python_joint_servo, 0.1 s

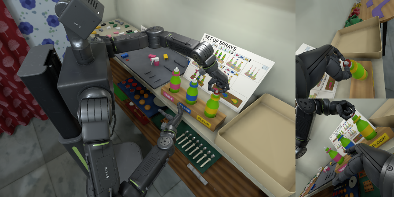R joints -9 48 -21 127 119 -22 11, 375 -73 937, -14 99 0, 99 14 0, 81, tips 13 -10 103, 18 89 104, 3 90 105, -11 90 102, -24 88 86. L joints 92 9 -84 77 69 -66 48, 587 -100 1015, -6 -11 -99, -90 43 0, 11, tips 15 -23 91, 15 -55 91, 6 -37 54, -8 -35 49, -18 -34 44. Torso joints 681. Base. Camera 181 -604 1569, 12 69 -71, 98 -21 -4
right.servo_j([-0.150, 0.840, -0.366, 2.212, 2.082, -0.380, 0.192])
right.gripper.move(0.081)
right.move_thumb(0.013, -0.010, 0.103)
right.move_index(0.018, 0.089, 0.104)
right.move_middle(0.003, 0.090, 0.105)
right.move_ring(-0.011, 0.090, 0.102)
right.move_little(-0.024, 0.088, 0.086)
left.servo_j([1.602, 0.162, -1.457, 1.347, 1.203, -1.148, 0.845])
left.gripper.move(0.011)
left.move_thumb(0.015, -0.023, 0.091)
left.move_index(0.015, -0.055, 0.091)
left.move_middle(0.006, -0.037, 0.054)
left.move_ring(-0.008, -0.035, 0.049)
left.move_little(-0.018, -0.034, 0.044)
torso.move(0.681)
base.move(0.000, 0.000, 0.000)

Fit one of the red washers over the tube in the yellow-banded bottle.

left.servo_j([1.594, 0.166, -1.461, 1.353, 1.195, -1.143, 0.850])
left.gripper.move(0.000)
left.move_thumb(0.015, -0.026, 0.089)
left.move_index(0.015, -0.050, 0.089)
